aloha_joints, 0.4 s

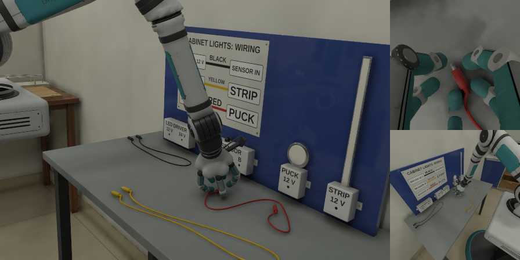R joints 26 53 104 -91 -25 -134, 631 -165 827, 49 22 -84, -77 -34 -54, 40, tips 0 -28 146, 26 -8 146, 17 23 146, -16 22 146, -26 -8 147. Torso joints 752. Base. Camera -113 -912 1301, 62 73 -29, 77 -64 5
[0.461, 0.931, 1.815, -1.594, -0.432, -2.341, 0.25, 0.000, -0.028, 0.146, 0.026, -0.008, 0.146, 0.017, 0.023, 0.146, -0.016, 0.022, 0.146, -0.026, -0.008, 0.147, 0.752, 0.000, 0.000, 0.000]

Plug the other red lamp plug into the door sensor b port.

[0.463, 0.942, 1.814, -1.575, -0.433, -2.364, 0.23, 0.000, -0.025, 0.146, 0.023, -0.008, 0.146, 0.015, 0.021, 0.147, -0.014, 0.020, 0.146, -0.023, -0.008, 0.147, 0.752, 0.000, 0.000, 0.000]
